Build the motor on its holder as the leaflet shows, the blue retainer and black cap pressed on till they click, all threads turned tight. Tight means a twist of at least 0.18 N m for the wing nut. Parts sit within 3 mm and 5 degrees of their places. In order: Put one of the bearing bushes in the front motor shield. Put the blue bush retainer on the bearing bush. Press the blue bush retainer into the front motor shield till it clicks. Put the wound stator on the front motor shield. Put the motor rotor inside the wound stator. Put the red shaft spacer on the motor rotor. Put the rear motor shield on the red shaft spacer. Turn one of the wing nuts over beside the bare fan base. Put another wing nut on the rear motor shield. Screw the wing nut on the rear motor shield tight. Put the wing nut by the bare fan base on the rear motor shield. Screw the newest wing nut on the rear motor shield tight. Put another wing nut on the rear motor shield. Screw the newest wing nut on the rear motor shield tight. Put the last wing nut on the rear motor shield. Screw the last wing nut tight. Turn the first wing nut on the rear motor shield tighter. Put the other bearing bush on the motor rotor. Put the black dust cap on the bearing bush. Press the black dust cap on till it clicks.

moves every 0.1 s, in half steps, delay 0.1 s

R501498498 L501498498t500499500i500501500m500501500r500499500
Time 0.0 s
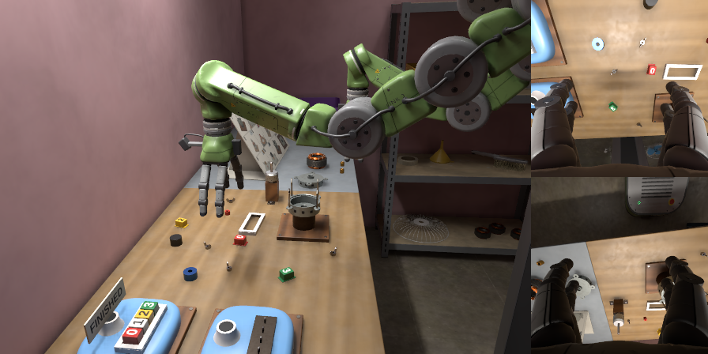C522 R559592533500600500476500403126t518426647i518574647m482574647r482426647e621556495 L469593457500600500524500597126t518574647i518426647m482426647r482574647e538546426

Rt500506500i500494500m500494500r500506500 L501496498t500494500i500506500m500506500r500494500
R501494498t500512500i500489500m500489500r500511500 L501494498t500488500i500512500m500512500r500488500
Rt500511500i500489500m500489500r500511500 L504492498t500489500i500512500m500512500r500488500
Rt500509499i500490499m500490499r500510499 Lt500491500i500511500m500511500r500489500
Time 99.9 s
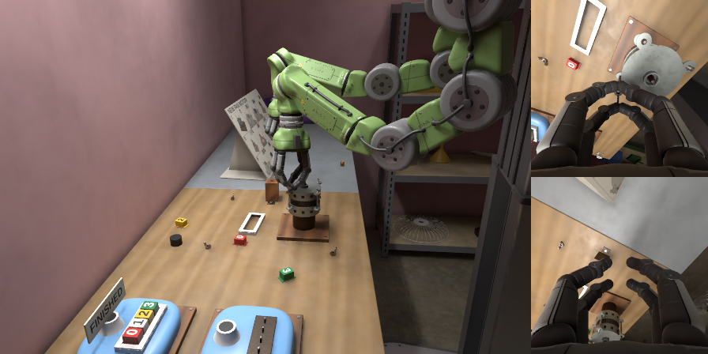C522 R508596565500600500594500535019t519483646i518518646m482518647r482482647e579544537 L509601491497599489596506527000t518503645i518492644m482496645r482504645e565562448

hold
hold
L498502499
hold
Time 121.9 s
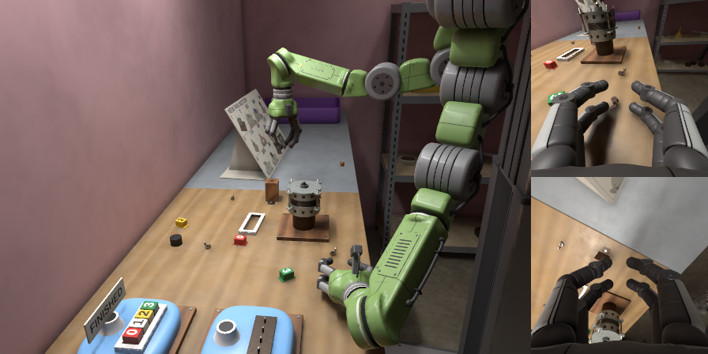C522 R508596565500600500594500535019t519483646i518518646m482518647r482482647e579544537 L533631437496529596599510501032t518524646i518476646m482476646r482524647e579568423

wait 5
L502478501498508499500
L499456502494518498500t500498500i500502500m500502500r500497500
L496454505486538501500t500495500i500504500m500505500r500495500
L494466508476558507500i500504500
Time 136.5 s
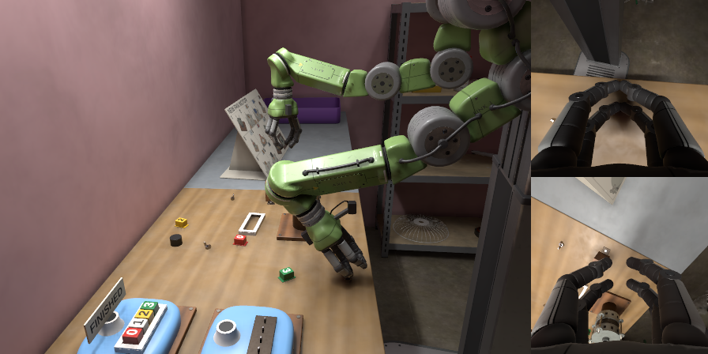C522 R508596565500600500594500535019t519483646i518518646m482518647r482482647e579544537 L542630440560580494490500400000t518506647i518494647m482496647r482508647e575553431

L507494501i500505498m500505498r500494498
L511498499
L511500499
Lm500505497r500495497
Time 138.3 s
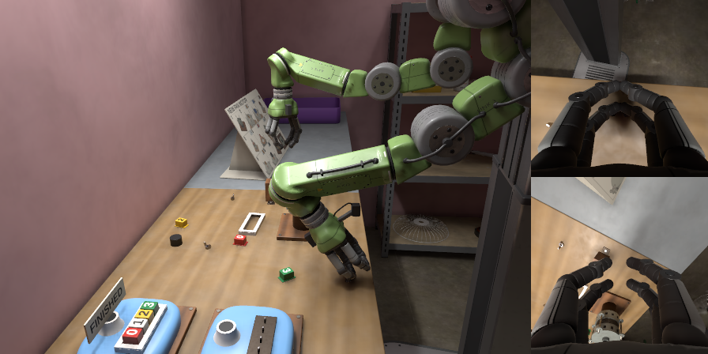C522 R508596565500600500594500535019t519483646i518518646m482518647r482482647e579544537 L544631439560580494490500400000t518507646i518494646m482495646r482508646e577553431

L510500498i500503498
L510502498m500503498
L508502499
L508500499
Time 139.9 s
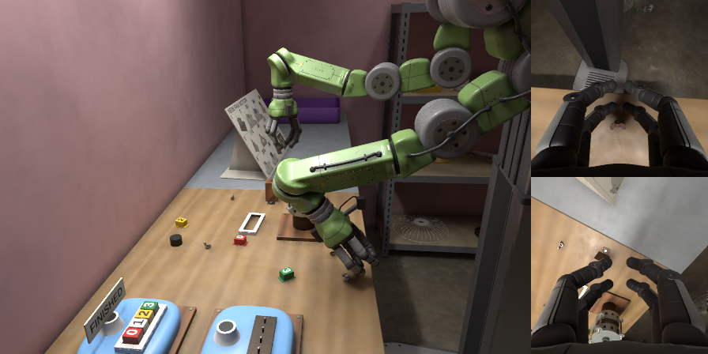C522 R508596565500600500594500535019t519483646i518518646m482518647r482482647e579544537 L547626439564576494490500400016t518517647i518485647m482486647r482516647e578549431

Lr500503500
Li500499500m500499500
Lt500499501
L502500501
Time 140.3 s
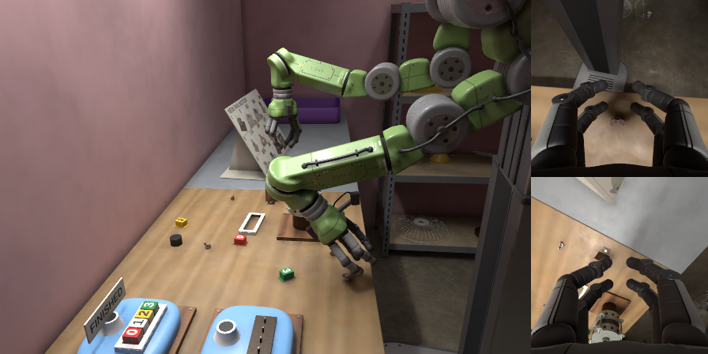C522 R508596565500600500594500535019t519483646i518518646m482518647r482482647e579544537 L546624439567574493490499400034t518525646i518475647m482475647r482525647e574547431

L494502511502496501500m500501500
L487506523503492503500t500499500i500501500r500499500
L482510529502494507500
Re499502502 L479512529502498510500e491510505
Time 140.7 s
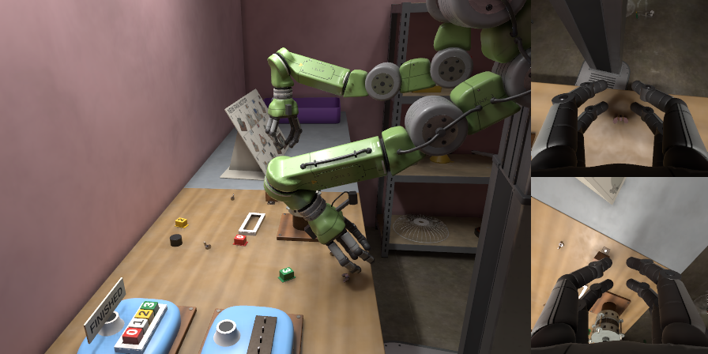C522 R508596565500600500594500535019t519483646i518518646m482518647r482482647e579544537 L545625441566575496493500400033t518524647i518475647m482475647r482525647e573549431

L485514521501498508500e493508505
L493514512501498506500e499508502
L499512504502500504500
L502510501
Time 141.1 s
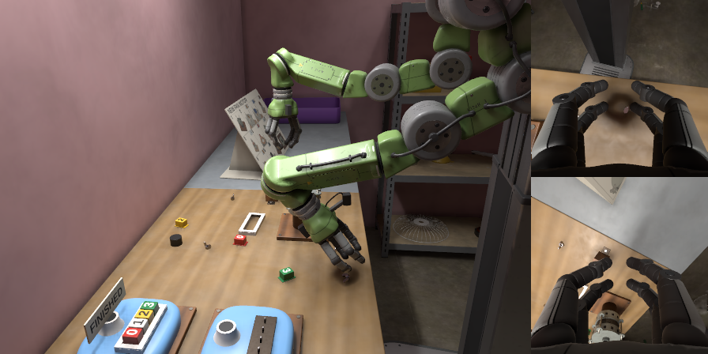C522 R508596565500600500594500535019t519483646i518518646m482518647r482482647e579545537 L541628446562578497495500400032t518524647i518476647m482476647r482524647e572551432

L503510500
L504508498
L503504505
L504502511
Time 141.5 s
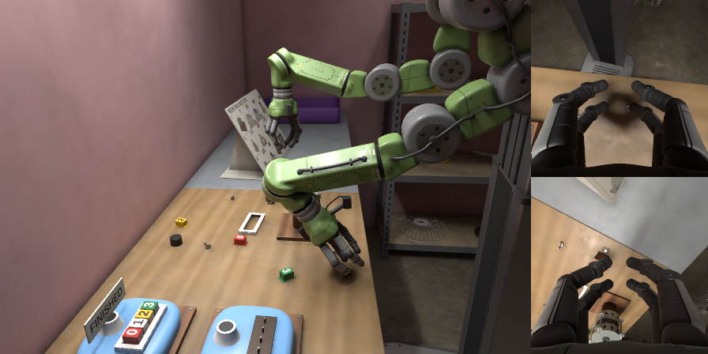C522 R508596565500600500594500535019t519483646i518518646m482518647r482482647e579545537 L541630446562579497494501400032t518524647i518476647m482476647r482523646e572552432

L502494510
L502484504
L504474493500500497500
L504466483498500493500
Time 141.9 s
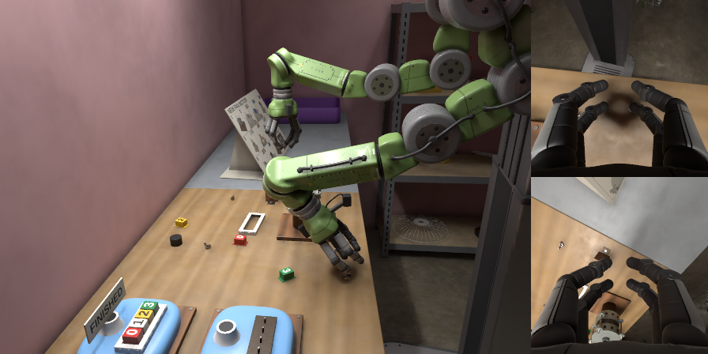C522 R508596565500600500594500535019t519483646i518518646m482518647r482482647e579545537 L541629448562579497494501400032t518524647i518476647m482476647r482524647e573552432

L503464477500500490500
L502468476500500490500
L501480483
hold
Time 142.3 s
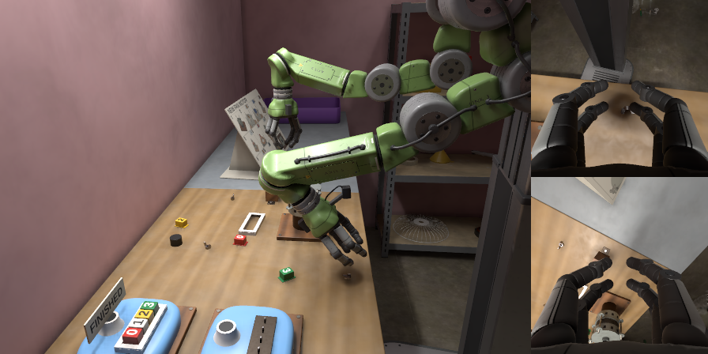C522 R508596565500600500594500535019t519483646i518518646m482518647r482482647e579545537 L542623445565576497494501400032t518524647i518476647m482476647r482524647e571546432

L501498498498500499500
hold
hold
hold
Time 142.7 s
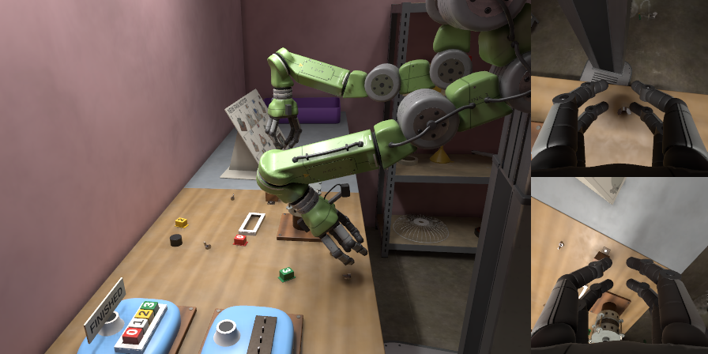C522 R508596565500600500594500535019t519483646i518518646m482518647r482482647e579545537 L541621443567574497495500400032t518524647i518476647m482476647r482524647e570545432

B499496507
B497489519
B495479535
B494470548
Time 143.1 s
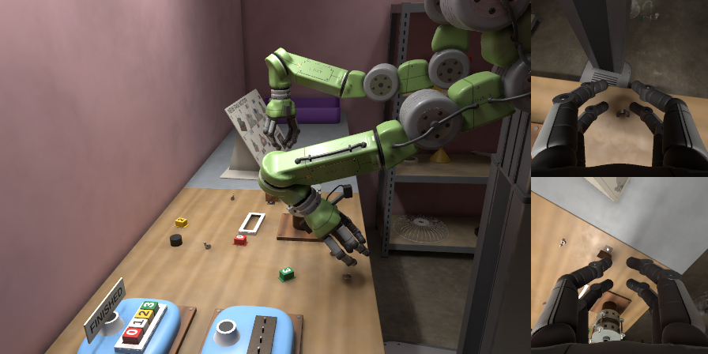C522 R505596563500600500592500538019t519483646i518518646m482518647r482482647e578545538 L544621442567574499498501400032t518524647i518476647m482476647r482524647e572545433

B493463560
L505498507 B491459568
B491456574
B491454576
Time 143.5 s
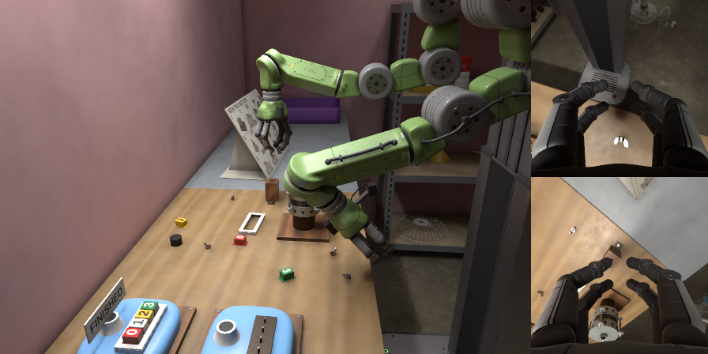C522 R498596557500600500584500554019t519483646i518518646m482518647r482482647e574545544 L557621445566574511516500401032t518524647i518476647m482476647r482524647e585545439

B492455575
B492458570
B493463562
B493469551
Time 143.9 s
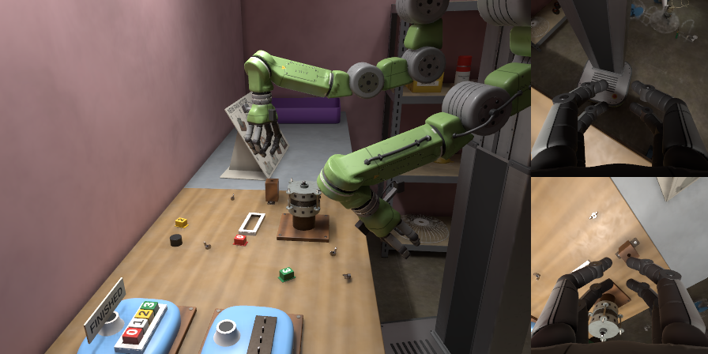C522 R491596547500600500571500571019t519483646i518518646m482518647r482482647e568545550 L572621450562574525536500407032t518524647i518476647m482476647r482524647e601545449

B495478537
B497487523
hold
hold
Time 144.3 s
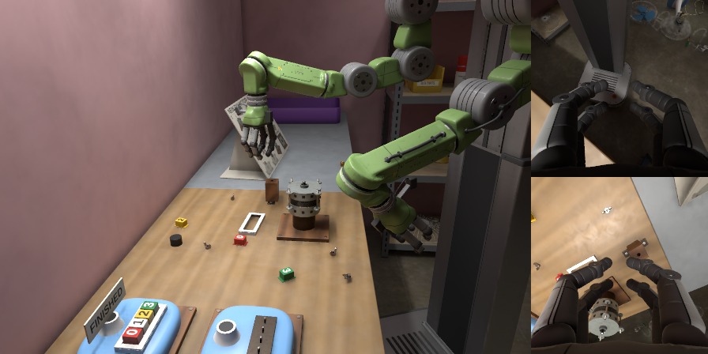C522 R488596542500600500564500577019t519483646i518518646m482518647r482482647e564545553 L578621453559574530545500411032t518524647i518476647m482476647r482524647e608545457

hold
hold
hold
hold
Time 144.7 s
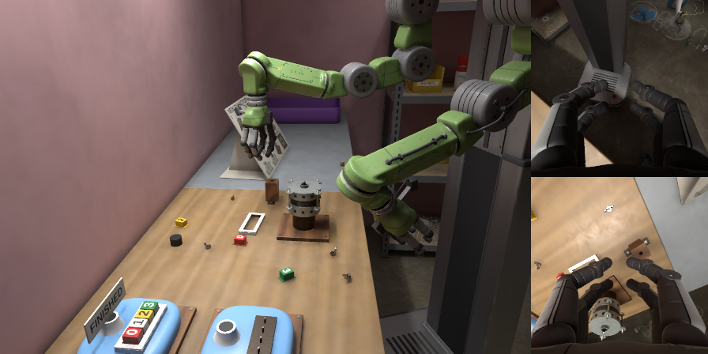C522 R488596541500600500564500577019t519483646i518518646m482518647r482482647e564545552 L578621452560574531545501411032t518524647i518476647m482476647r482524647e608545457

hold
hold
hold
L494500495499512504500
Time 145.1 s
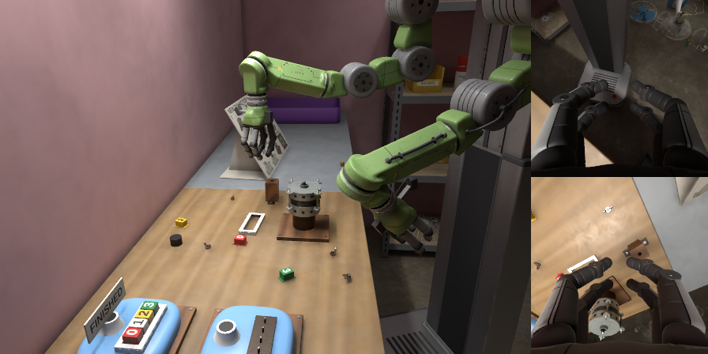C522 R488596541500600500564500577019t519483646i518518646m482518647r482482647e564545553 L578621453560574530545500411032t518524647i518476647m482476647r482524647e608545457

L485502493496526507500
L474502491494540513500
L466504491494552516500
L462504487496562520500
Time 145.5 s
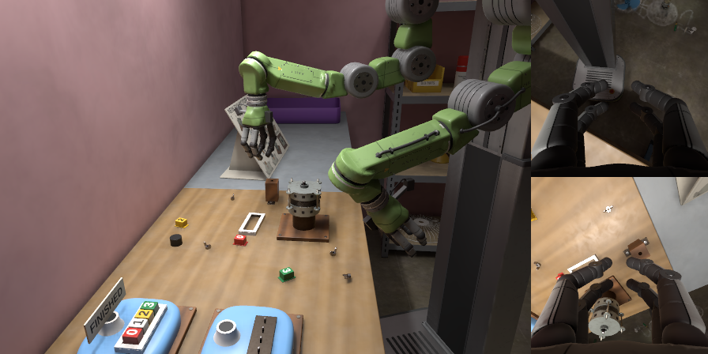C522 R488596541500600500564500577019t519483646i518518646m482518647r482482647e564545553 L574622450559579516525500403032t518524647i518476647m482476647r482524647e607545458

L460504485499564523500
L460504483502564523500
Re498498499 L463506482505566522500e521516509
L461506481505566522500
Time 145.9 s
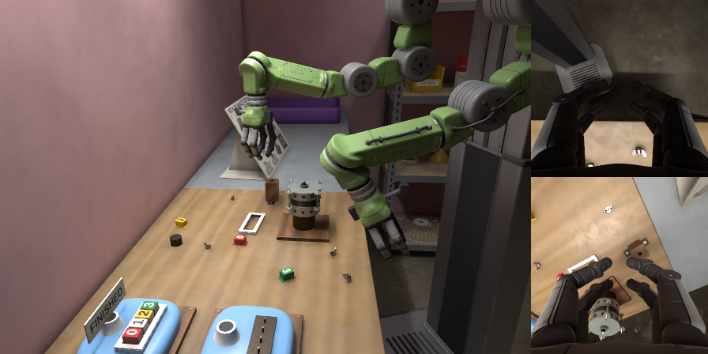C522 R488596541500600500564500577019t519483646i518518646m482518647r482482647e564545553 L565623446548587490479501402032t518524647i518476647m482476647r482524647e608546460

L461506481508566522500
L460504483512566520500
L461506481514564517500
L461506478516564515500
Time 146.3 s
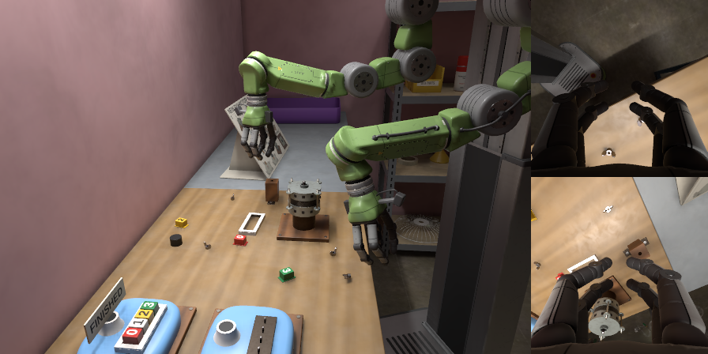C522 R488596541500600500564500577019t519483646i518518646m482518647r482482647e564545553 L557625442529593479440501420032t518524647i518476647m482476647r482524647e614549461

L461506478516566515500
L461504478518566512500
L460504480520564511500
L461506478519560508500
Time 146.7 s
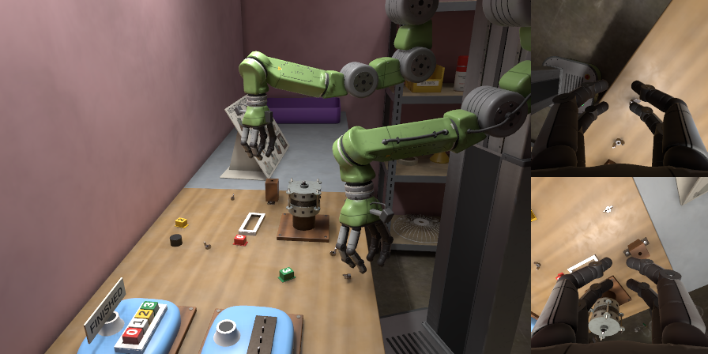C522 R488596541500600500564500577019t519483646i518518646m482518647r482482647e564545553 L546626438509598483408501461032t518524647i518476647m482476647r482524647e616550461

L464506481518556507500
L473504486515544504500
L483500489509530502500
L494498495504514501500
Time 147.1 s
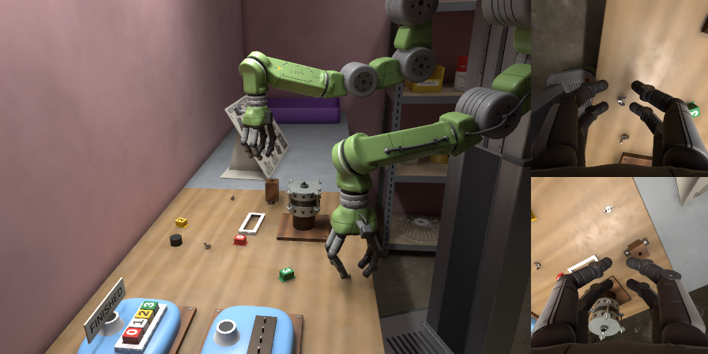C522 R488596541500600500564500577019t519483646i518518646m482518647r482482647e564545553 L540628435501600493400500494032t518524647i518476647m482476647r482524647e612550459

hold
hold
L502498501500500500500
hold
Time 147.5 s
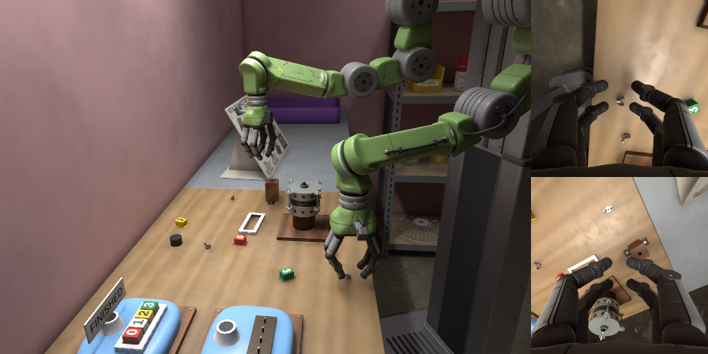C522 R488596541500600500564500577019t519483646i518518646m482518647r482482647e564545553 L539627434500600495400500500032t518524647i518476647m482476647r482524647e611550458

L502502501
L503512505e499498502
L504522511500498500500
L505526512
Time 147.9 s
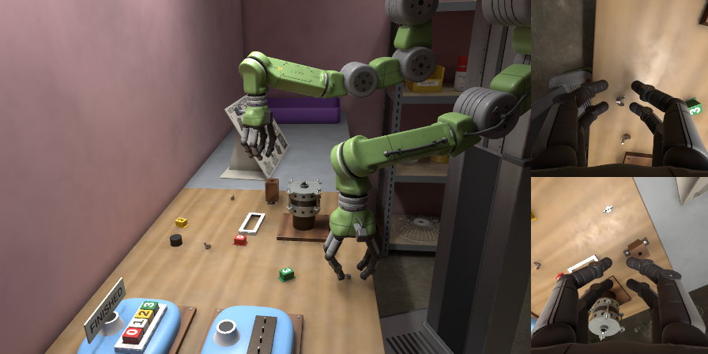C522 R488596541500600500564500577019t519483646i518518646m482518647r482482647e564545553 L539628434500600495400500500032t518524647i518476647m482476647r482524647e611550458

L505526509
L502522504
L502520501
hold
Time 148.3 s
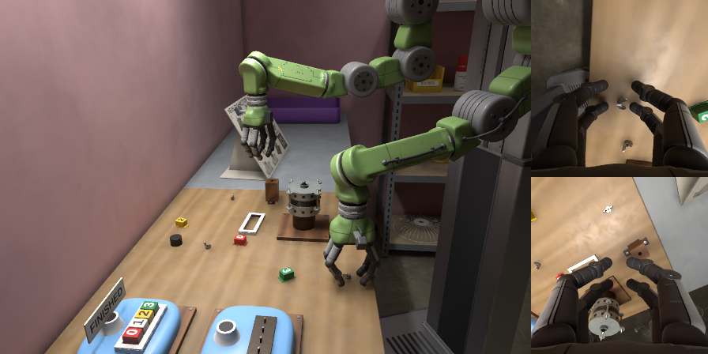C522 R488596541500600500564500577019t519483646i518518646m482518647r482482647e564544553 L539634436501600495400501500032t518524647i518476647m482476647r482524647e611551459

hold
Lt500497500i500503500m500503500r500497500
Lt500494500i500506500m500506500r500495500
hold
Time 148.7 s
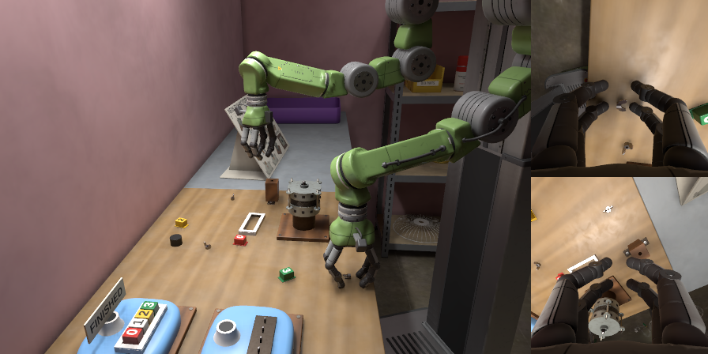C522 R488596541500600500564500577019t519483646i518518646m482518647r482482647e564544553 L539635436500600495400500500029t518522647i518477647m482477647r482523647e611552459

Lt500494500i500506500m500506500r500495500
Lt500494500i500506500m500506500r500495500
Lt500494500i500506500m500506500r500495500
Lt500494500i500506500m500506500r500495500
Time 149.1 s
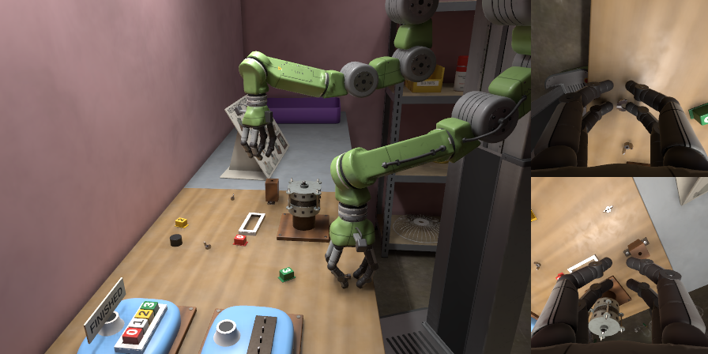C522 R488596541500600500564500577019t519483646i518518646m482518647r482482647e564544553 L539635436501600495400500500014t518514647i518484647m482484647r482517647e611552459

Lt500495500i500506500m500506500r500495500
Lt500495500i500506500m500506500r500495500
Lt500495500i500506500m500506500r500495500
Lt500495500i500506500m500506500r500495500
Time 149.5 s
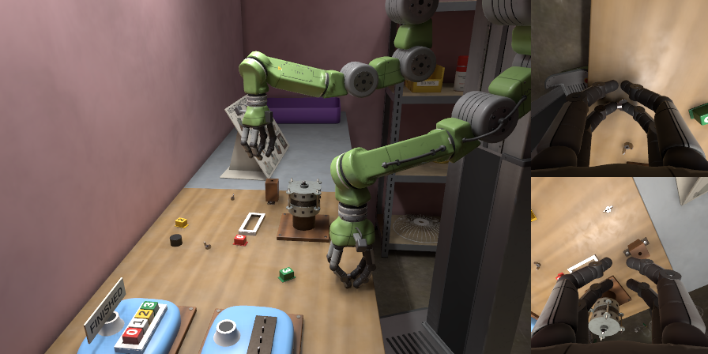C522 R488596541500600500564500577019t519483646i518518646m482518647r482482647e564544553 L539635436501600495400501500001t518508647i518491647m482490647r482512647e611552459

Lt500498499i500503499m500503499r500497499
Lt500496497i500507496m500508496r500492496
Lt500497498i500505497m500506497r500494497
hold
